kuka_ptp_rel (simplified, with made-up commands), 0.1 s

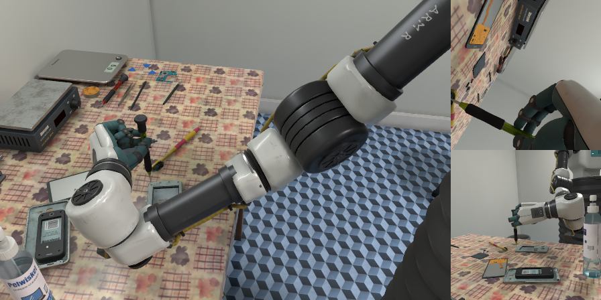R joints 24 20 42 -56 -99 32, 308 -573 129, -90 -38 -21, 39 -92 1, 4, tips 15 37 124, 24 57 125, 6 57 125, -10 37 58, -21 40 53. Torso joints 401. Camera 508 -36 577, -45 -62 -65, -82 58 1

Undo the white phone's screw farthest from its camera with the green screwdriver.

PTP_REL {A1 0.60, A2 -0.15, A3 -1.27, A4 0.01, A5 0.12, A6 0.80}
GRIP(0.0)
